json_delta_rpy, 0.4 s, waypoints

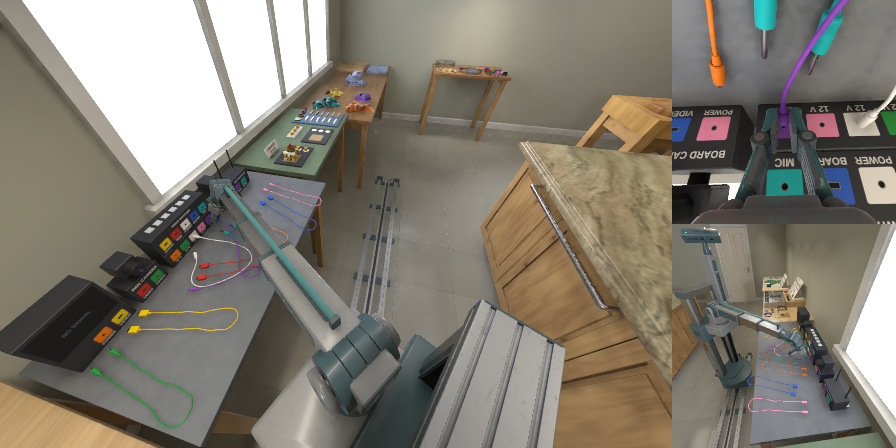R 925 -91 56, 44 22 -87, -45 89 0, 11. Base. Camera 7 109 805, 45 -52 -73, -76 -65 0

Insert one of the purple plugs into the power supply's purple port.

{"arm": {"position": {"x": 4.1, "y": 1.4, "z": -1.6}, "rotation": {"roll": 0.2, "pitch": 0.1, "yaw": -0.3}, "grip": 0.00}}
